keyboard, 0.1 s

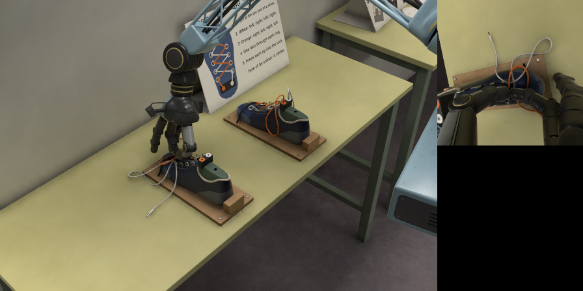R -129 1013 1192, -9 93 -35, -51 26 82, 0, tips 0 -12 158, 30 94 176, 0 8 160, -30 95 176. Base. Camera 1087, -1 63 77, 100 2 0

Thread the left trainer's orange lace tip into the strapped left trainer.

> d1 w1
